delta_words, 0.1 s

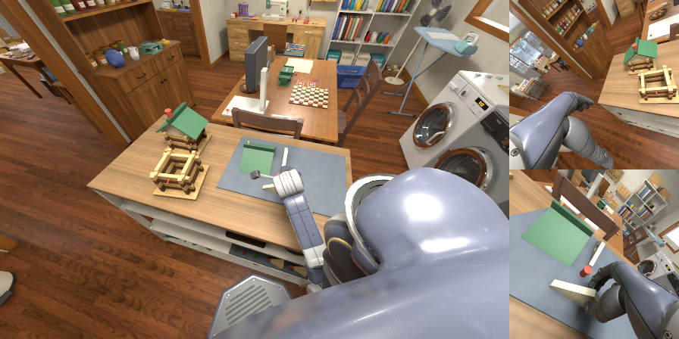R 113 576 379, 2 100 7, 29 -7 95, 26, tips 15 26 125, 23 68 126, 7 68 126, -10 40 66, -22 39 59. L -473 218 161, 0 100 0, 47 0 -88, 96, tips 15 12 123, 21 -106 124, 4 -106 125, -13 -107 122, -28 -104 102. Base. Head -28 51. Camera 646, 0 78 62, 100 0 0

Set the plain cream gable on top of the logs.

R up 1 tipaway 0 close 3t500503500i500497500m500497500r500500500l500500500 L right 0 B500500500 E501500
